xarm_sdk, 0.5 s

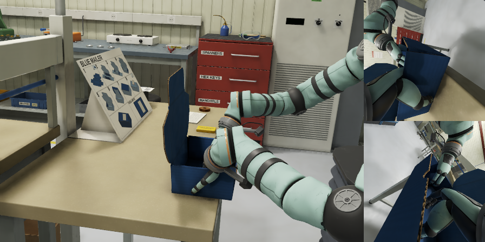R 495 -57 815, 22 -5 -97, 34 94 3, 48, tips 9 8 104, 16 69 105, 4 69 105. L 523 77 818, 52 -1 -85, 1 100 -1, 5, tips 10 -26 104, 17 -44 103, 4 -44 104. Base. Camera 427 947 1255, 15 -94 -29, -98 -17 4
right.set_servo_cartesian([494.6, -56.8, 814.6, 178.1, 12.8, 159.4])
right.set_gripper_position(511)
right.move_thumb(9.2, 7.9, 103.6)
right.move_index(15.8, 69.0, 105.0)
right.move_middle(3.7, 68.9, 105.0)
left.set_servo_cartesian([523.5, 76.9, 818.4, -179.6, 31.2, 179.9])
left.set_gripper_position(58)
left.move_thumb(9.6, -25.7, 103.8)
left.move_index(17.1, -43.7, 103.4)
left.move_middle(3.8, -43.9, 104.3)
base.move(0.0, 0.0, 0.0)

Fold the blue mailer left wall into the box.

right.set_servo_cartesian([505.8, -58.6, 807.9, 178.9, 12.4, 159.7])
right.set_gripper_position(496)
right.move_thumb(12.9, 10.1, 104.6)
right.move_index(17.4, 68.7, 105.6)
right.move_middle(3.7, 68.8, 104.9)
left.set_servo_cartesian([535.5, 77.9, 818.4, -179.7, 32.2, 179.7])
left.set_gripper_position(0)
left.move_thumb(14.5, -42.1, 98.9)
left.move_index(17.3, -39.7, 101.3)
left.move_middle(3.7, -39.8, 102.3)
